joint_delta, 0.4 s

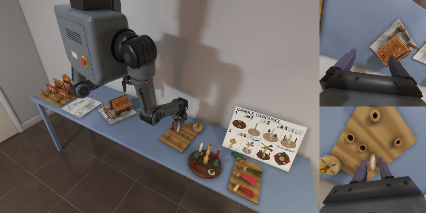R joints 7 -1 -10 68 -1 -75 -50, 445 -176 861, 0 0 -100, -88 48 0, 36. L joints -20 -4 0 122 -19 -104 46, 310 205 1040, 0 0 -100, -48 88 0, 94. Torso joints 685. Base. Camera -362 -747 1755, 58 56 -59, 71 -70 4

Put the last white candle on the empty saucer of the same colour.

R502500500490499508501464 B500500500
